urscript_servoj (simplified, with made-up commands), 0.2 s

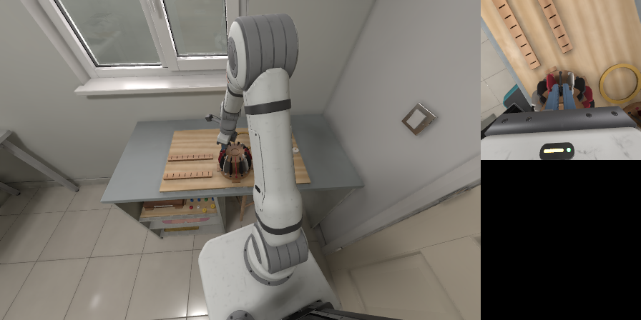R joints 4 26 118 17 31 109, 543 3 151, 11 15 -98, 79 -61 0, 8. Torso joints 516. Base. Head -20 52. Camera -6 124 760, 58 -22 -78, -35 -94 0
servoj([0.0658, 0.4566, 2.0576, 0.3043, 0.5420, 1.9110])
rq_move(237)
set_torso([0.516])
set_base([0.000, 0.000, 0.0000])
set_head([-0.3548, 0.9018])

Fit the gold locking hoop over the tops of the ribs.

servoj([0.0657, 0.4306, 2.0530, 0.2901, 0.5706, 1.9277])
rq_move(234)
